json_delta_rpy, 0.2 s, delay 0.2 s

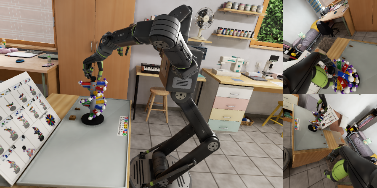R 359 -334 307, 0 0 -100, 71 70 -1, 32, tips 15 23 124, 24 70 126, 6 70 125, -10 40 66, -21 39 60. L 488 167 261, 0 0 -100, -89 46 0, 38, tips 15 -20 124, 24 -74 125, 6 -74 125, -10 -40 66, -22 -40 59. Base. Camera 322 1056 547, -9 -92 -37, -99 5 11

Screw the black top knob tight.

{"right": {"position": {"x": 0.4, "y": 0.6, "z": 0.0}}, "left": {"position": {"x": 1.2, "y": -0.4, "z": -0.1}, "rotation": {"roll": 0.0, "pitch": 0.1, "yaw": 20.6}}}
